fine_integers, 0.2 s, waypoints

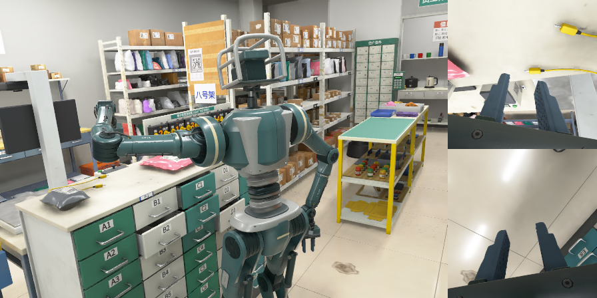R 93 -379 584, -1 -1 -100, 44 90 -1, 34. L 466 430 1201, 43 -9 -90, 18 98 -1, 32. Base. Camera -951 791 1515, 81 -54 -24, -56 -82 -6
9257,-37862,58363,-7140,-30528,131,3357,46564,43032,120089,2448,26731,-686,3176,0,0,0

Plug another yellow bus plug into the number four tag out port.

9256,-37863,58360,-7140,-30524,134,3357,47053,44994,118944,6674,26249,-1638,3175,2,-11,-1
